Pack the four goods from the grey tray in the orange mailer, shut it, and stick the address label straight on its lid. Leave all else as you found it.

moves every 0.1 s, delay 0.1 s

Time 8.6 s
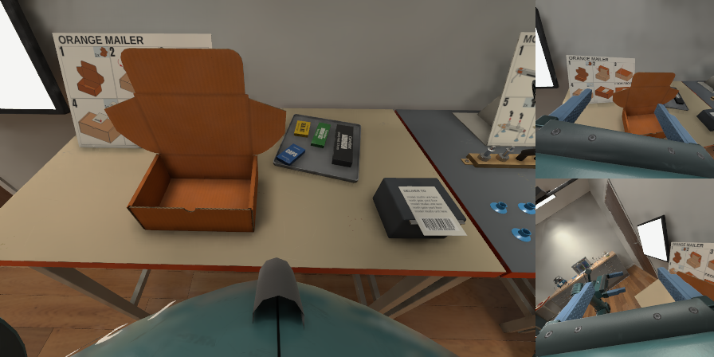C547 R473485299404508528529531591110e581526304 L412517298523533591596510472110e367567235 E502547

R528537530494513493500e529512488 L480541520486509505500
R529539531494514492493 L480543521485510505500
R529540532494514492500 L480543520485510504500
R529540532494514493494 L479544520485509504500
R529540531493514493500 L480542520485509505500
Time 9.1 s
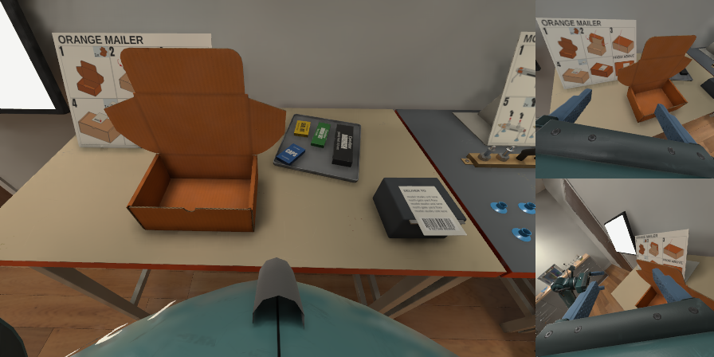C547 R487504315416524549554534577093e595533298 L401539309535557574588507453110e370573231 E502547

R530540531493514492494 L481538519486508505500e493484498
R529539530494514492500 L486528514490506503500e494485499
R529540530494515492494 L491518509494504502500
R530540530494515493500 L496508504497501501500
R530539530494514493494
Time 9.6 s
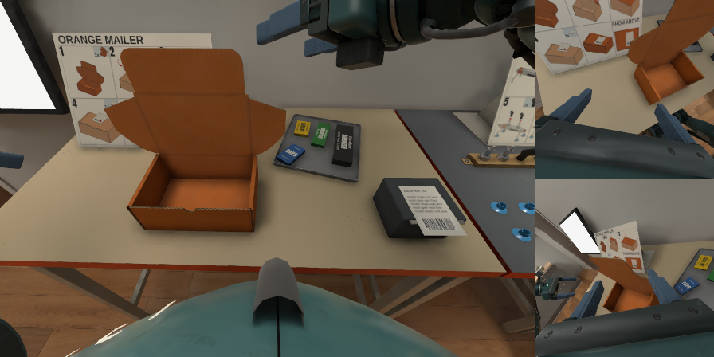C547 R503527332436541565577533555075e604540293 L392558317540574555581500441110e368568230 E502547

R530539530493514492500 L500500500
R530540530493514492495
R530540529494514493500e503506496
R530539529494514493500 L500499500
R530538529494514493500
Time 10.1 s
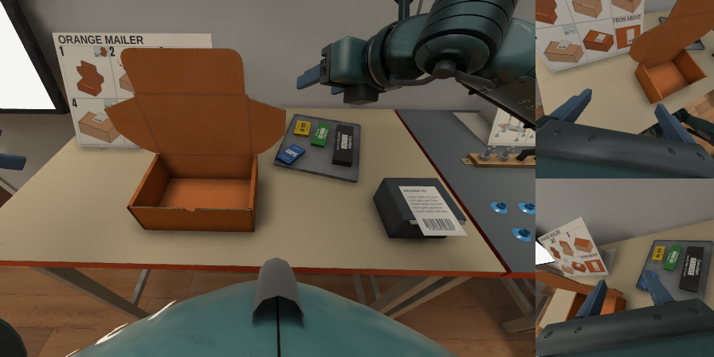C547 R519548349461557573592526529064e607546289 L392558317539574554581500441110e368567230 E502547

R529539529494514492500
R530539529494515492500
R530537528494514493500
R530538527494514493500
R529538528494514493500
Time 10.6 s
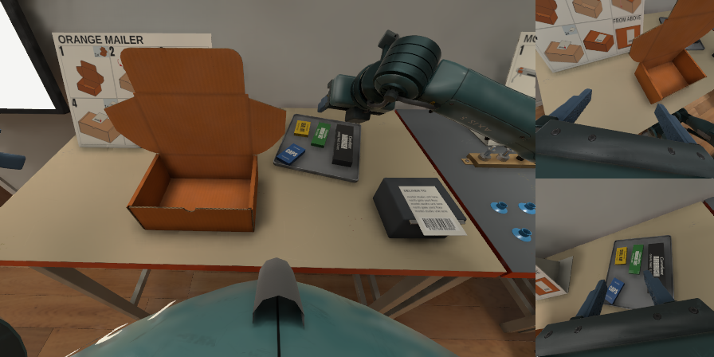C547 R535569366490568572599515500064e605551291 L392558317539574554581500441110e367567230 E502547

R528537527494514493500
R526534525495513493500
R519525518496509495500
R512516511498506497500
R506507505
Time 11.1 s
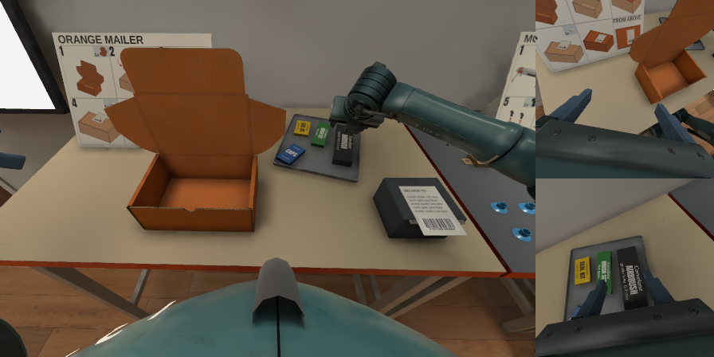C547 R549588380515575564597501476064e598555295 L392558317539574554581500441110e367567230 E502547

R501502502
R500499501500500500500
hold
R500500500
R501504503
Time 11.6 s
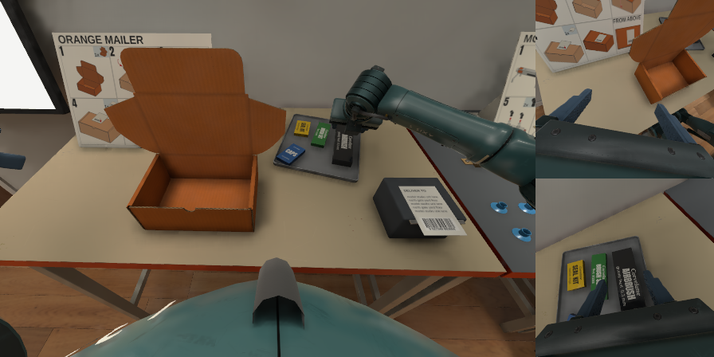C547 R551590381517576563596500474064e597556296 L392558317539574554581500441110e367567230 E502547

R502509507500499500500e498501501
R504516512e497503501
R505522514500499500500e495506502
R503524512500499500500
R502521507
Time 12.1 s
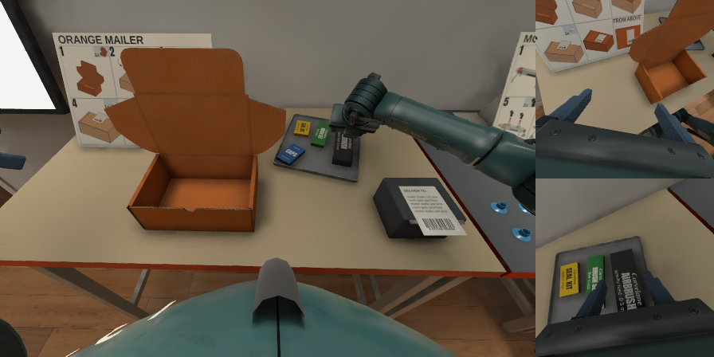C547 R552597386517576563597500475064e595557297 L392558317539574554581500441110e367567230 E502547

R501516503
R500510501
R500505501
hold
hold
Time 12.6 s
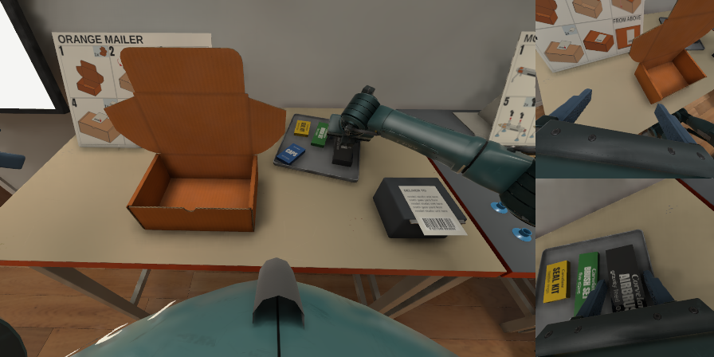C547 R553604388516576563597500475064e593560297 L392558317539574554581500441110e367567230 E502547

R500500499500500500460
R500500500500500500460
R500500500500500500460
R500499500500500500460
R500499500500500500490
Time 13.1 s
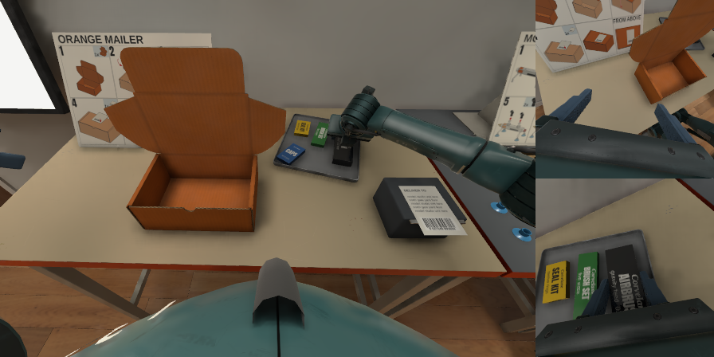C547 R553604388516576563597500475052e593560297 L392558317539574554581500441110e367567230 E502547

R500499500500500500490
R500499500500500500490
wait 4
R498492497500498500500
R496484492500495500500
R492476481500490500500
R487472470500485500500
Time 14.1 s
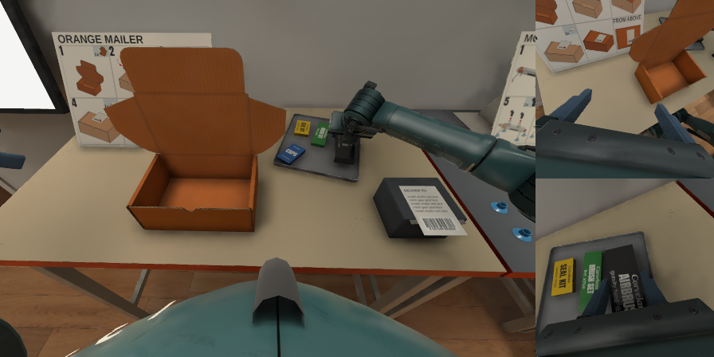C547 R552600385513575564598500481051e595559296 L392558317539574554581500441110e367567230 E502547

R483473462500482500500
R481478457500481500500
R479481455499481500500
R477483455499481501500e519490483
R476484455499481501500e516490485
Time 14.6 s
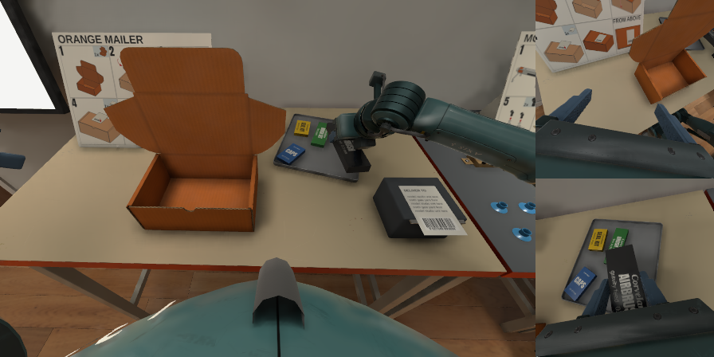C547 R542587363491575565599499515051e608554287 L392558317539574554581500441110e367567230 E502547

R475485455499481500500e512492488
R473486456500480500500e508492491
R471486458500480500500
R467486459499481500500
R464486462499481500500
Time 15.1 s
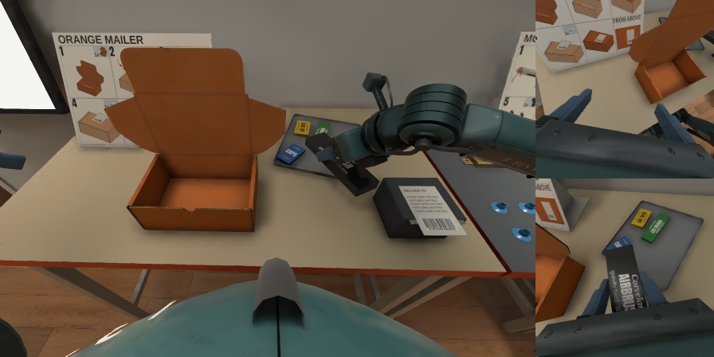C547 R528579339468575558587499549051e615550281 L392558317539574554581500441110e367567230 E502547

R458487468500481501500
R454488474500481501500
R450491482500480500500
R447494490500480500500e466497530
R447499497499481500500e463498529
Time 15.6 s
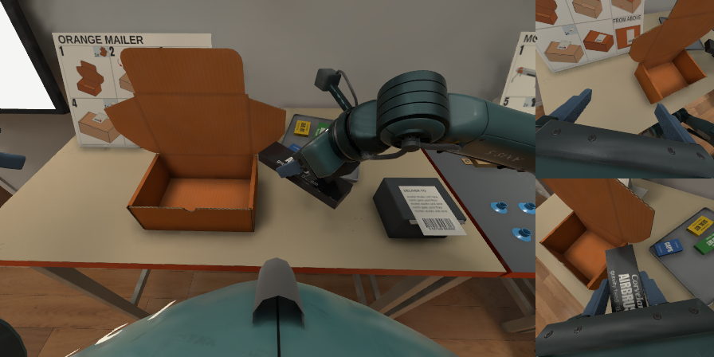C547 R503573324450575542564499577051e606549290 L392558317539574554581500441110e367567230 E502547

R448502502500482500500e464503525
R450504505500481501500e463504521
R451506506500481501500
R452509507500482501500
R452510507500482500500
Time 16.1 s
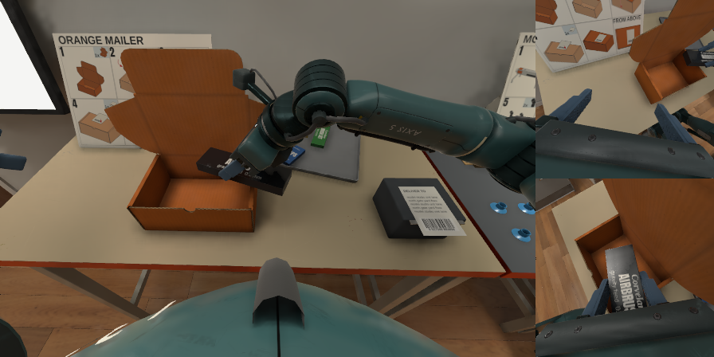C547 R475575325438576522533500594051e584550303 L392558317539574554581500441110e368567230 E502547

R453509506500482500500
R456508505500483501500
R467506503500487501500
R479504501500492500500
R491502501
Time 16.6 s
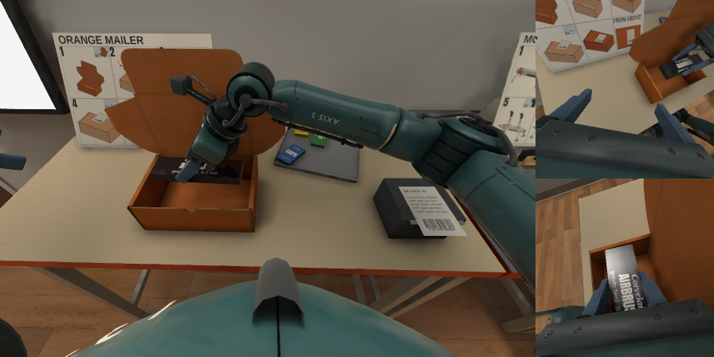C547 R453580327435576502504500600051e562553309 L392558317539574554581500441110e368567230 E502547

R497501501500499500500
R500500501
hold
R501500500
R501507501
R502516502500499500500
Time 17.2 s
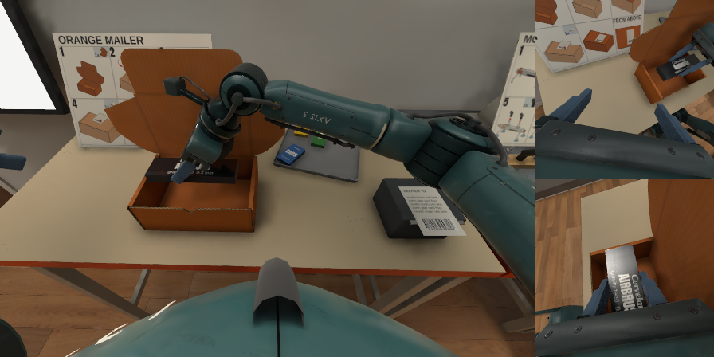C547 R452580328435576501502500600051e559553309 L392558317539574554581500441110e368567230 E502547

R502530502500498500500
R501541501
R501542500
R501536500
R500525500 L500500500
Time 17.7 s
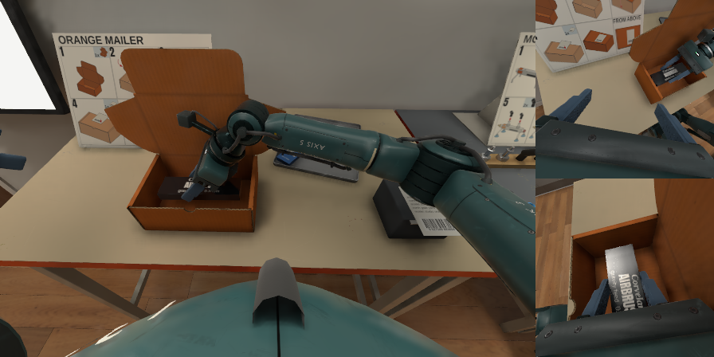C547 R452597328435576500500500600051e560562307 L392558317539574554581500441110e368567230 E502547

R500516499500500500514
hold
R501502500
hold
hold
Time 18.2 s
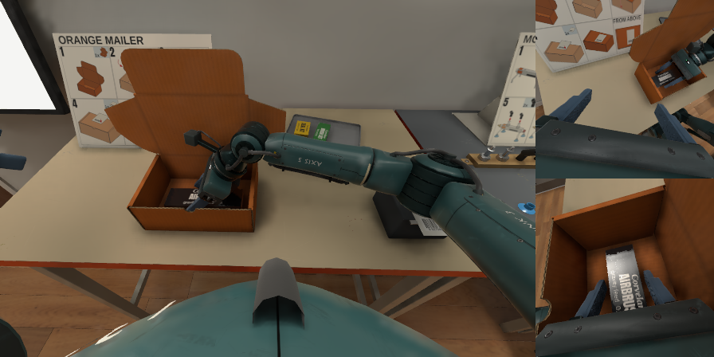C547 R452605328434575500500500600065e560566305 L392558317539574554581500441110e368567230 E502547

hold
R500492500
R502483500500502500500
R506470500501505500500
R512459500501508500500
R518454501500512500500
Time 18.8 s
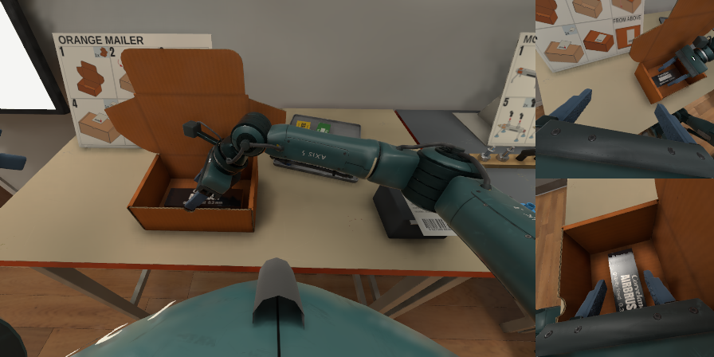C547 R453597328434575503504500600065e562562306 L392558317539574554581500441110e368567230 E502547

R523454501500515500500
R526458501500517500500
R528461502500518500500
R530465503500518500500
R531468504500518500500
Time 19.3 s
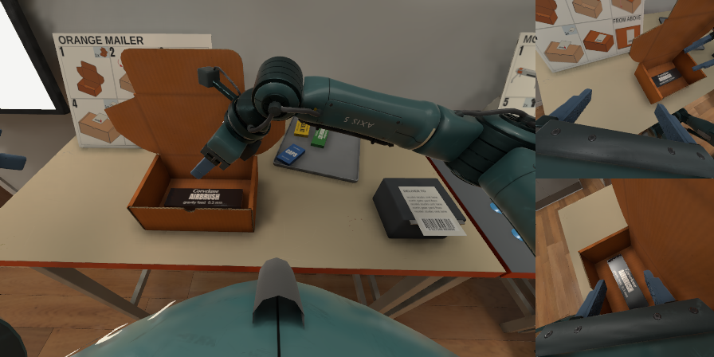C547 R466574329438575522532499595065e573549307 L392558317539574554581500441110e368567230 E502547

R533471505500518500500
R534472506500518500500
R537474508500518500500
R540476511500518500497
R543480515500518500500e522485488
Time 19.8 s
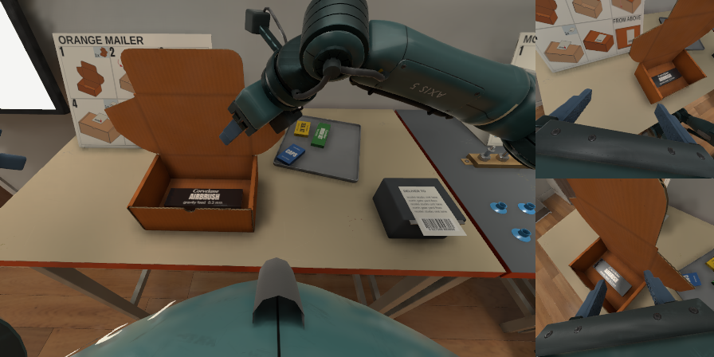C547 R485557332448575542562499578065e585539304 L392558317540574554581500441110e368567230 E502547

R544486518500518499500e523488487
R543492522500518499500e520494488
R543499526500518500496e519499488
R540508531500518500500
R536515533500518500500
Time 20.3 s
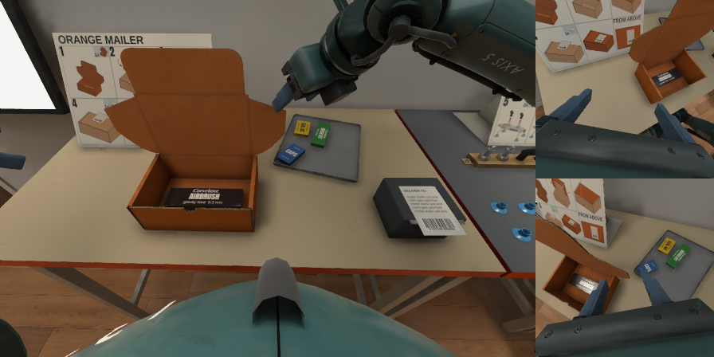C547 R508551343465575557585500553058e597535297 L392558317539574554581500441110e367567230 E502547

R530521535500518500500
R526525536500518500497
R523529537501519499500
R520532537501519499500
R518533537501518500500
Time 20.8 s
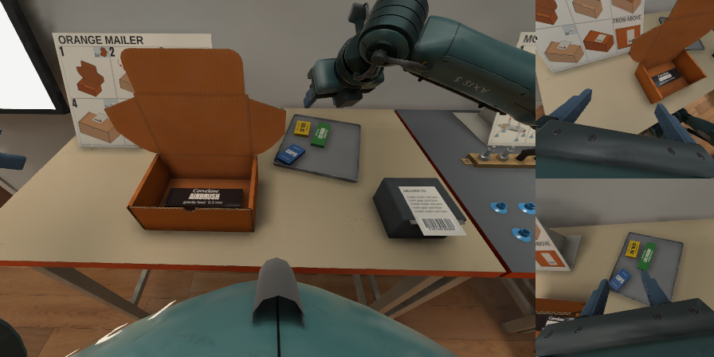C547 R525563363487575565598500521055e598540297 L392558317539574554581500441110e367567230 E502547

R516534537500518500500
R514535537500518500500
R513534536501518500500
R512532532501517500500
R510528528501516500500
